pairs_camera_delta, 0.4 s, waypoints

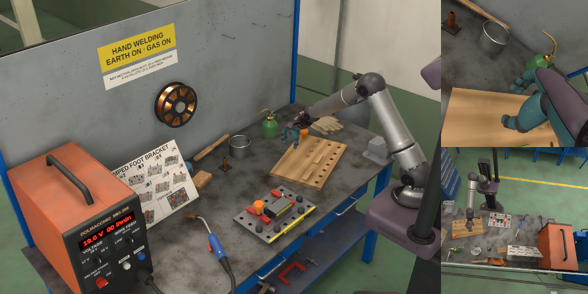R 325 -18 2108, 5 83 56, -56 -45 70, 49, tips 15 15 124, 24 79 125, 6 79 125, -10 40 66, -21 39 59. Base. Camera 1332, -5 -82 -57

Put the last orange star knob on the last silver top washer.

position x=+67 y=-84 z=+117 rotation rx=+0.4 ry=+2.5 rz=+1.8 grip=-1 thumb thumb_x=+0 thumb_y=+0 thumb_z=+0 index index_x=+0 index_y=+0 index_z=-1 middle middle_x=+0 middle_y=+0 middle_z=+0 ring ring_x=+0 ring_y=+0 ring_z=+0 little little_x=+1 little_y=+0 little_z=-1 | base forward=+0 left=+0 turn_left=+0.0
